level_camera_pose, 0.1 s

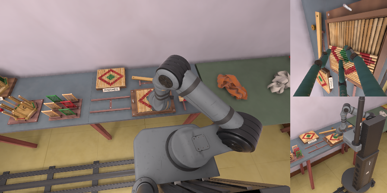R 55 814 460, -8 81 59, 72 45 -52, 55. Base. Head -6 61. Camera 868, 0 87 49, 100 0 0
R514704365492581559572545448055 B500500500 E500500

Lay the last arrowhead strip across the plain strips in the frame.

R514703365
